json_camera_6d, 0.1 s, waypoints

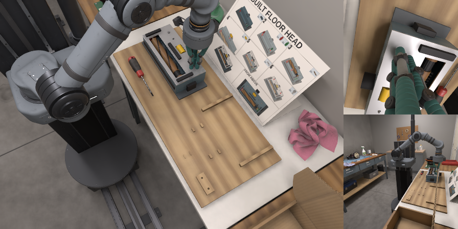R 85 -188 984, 0 45 89, 2 89 -45, 10. Base. Camera 894, 0 -45 -89
{"arm": {"position": [0.085, -0.188, 0.984], "rotation": [1.000, -0.019, 0.009, 0.021, 0.892, -0.453], "gripper": 0.010}, "base": [0.000, 0.000, 0.000]}

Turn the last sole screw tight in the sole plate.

{"arm": {"position": [0.085, -0.190, 0.983], "rotation": [0.746, 0.593, -0.302, -0.666, 0.666, -0.336], "gripper": 0.000}, "base": [0.000, 0.000, 0.001]}
